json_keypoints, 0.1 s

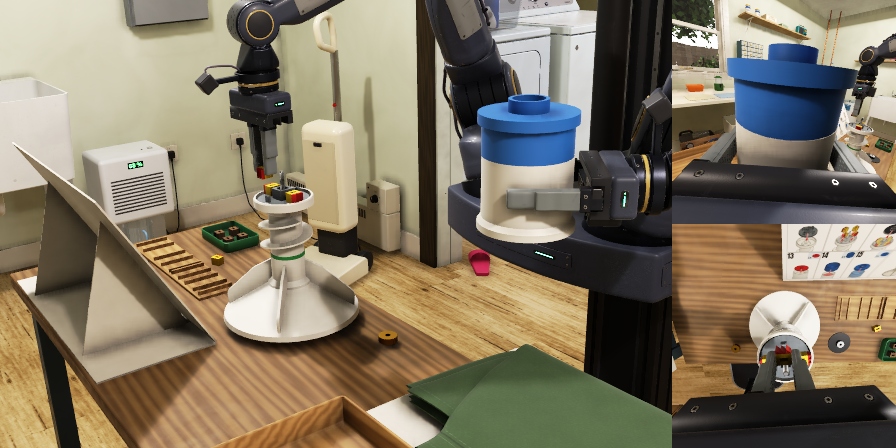R 517 -225 1022, 0 0 -100, 8 -100 0, 19. L 461 269 1091, 73 -68 0, -68 -73 0, 98. Base. Camera 1086 877 1356, -50 -80 -34, -83 55 -5
{"right": {"points": [517.1, -224.9, 1142.3, 515.0, -205.7, 1022.3, 518.1, -244.7, 1022.4]}, "left": {"points": [373.1, 350.9, 1091.1, 420.8, 226.0, 1090.7, 501.0, 312.2, 1090.6]}, "base": [0.0, 0.0, 0.000]}

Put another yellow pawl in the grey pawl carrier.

{"right": {"points": [516.9, -226.0, 1124.9, 516.3, -215.8, 1004.9, 517.9, -235.8, 1004.9]}, "left": {"points": [373.0, 350.9, 1091.4, 424.1, 229.6, 1091.1, 497.7, 308.6, 1091.1]}, "base": [0.1, 0.1, 0.000]}
